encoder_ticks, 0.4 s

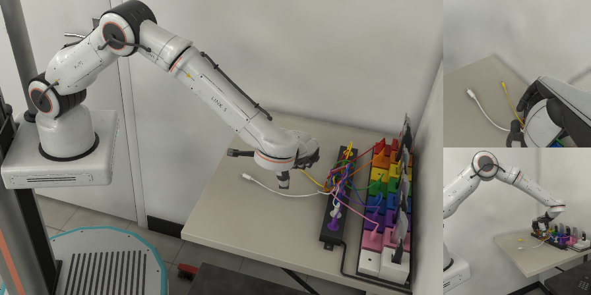R joints 34 42 81 -101 -85 79, 675 -183 99, 20 15 -97, 41 89 23, 10, tips 24 45 155, 25 90 157, 9 61 105, -14 57 93, -30 56 85. Torso joints 525. Base. Camera 392 -1119 919, 8 79 -61, 100 -9 2
2430,2524,2965,899,1086,2942,10,24,45,155,25,90,157,9,61,105,-14,57,93,-30,56,85,525,0,0,2048

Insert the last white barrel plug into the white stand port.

2377,2504,3007,824,1035,3203,9,24,44,155,24,89,156,8,62,105,-14,58,93,-30,56,85,525,0,0,2048
